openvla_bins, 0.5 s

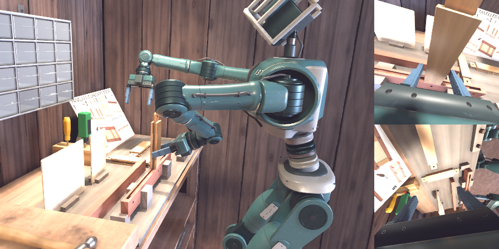R -220 -102 1402, -14 98 -18, 97 9 -22, 97. L -102 96 1125, -91 32 28, 21 -24 95, 64. Base. Camera 1279, 5 -97 -24

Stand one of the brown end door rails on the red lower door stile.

123 205 147 127 130 129 143 139 129 125 128 128 128 148 128 128 128
